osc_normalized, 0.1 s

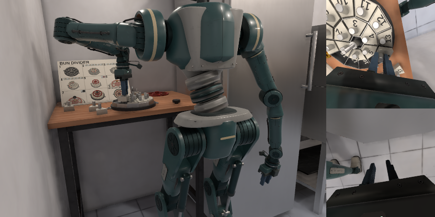R 77 -428 442, 24 2 -97, 7 -100 0, 30. L 381 248 970, -1 1 -100, -82 58 1, 15. Base. Camera -743 468 1131, 91 -35 -22, -36 -93 -4

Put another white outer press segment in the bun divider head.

[0.000, 0.000, 0.000, 0.000, 0.000, 0.000, 0.45, 0.004, 0.005, -0.013, 0.000, 0.000, 0.014, 0.91, 0.000, 0.000, 0.000]
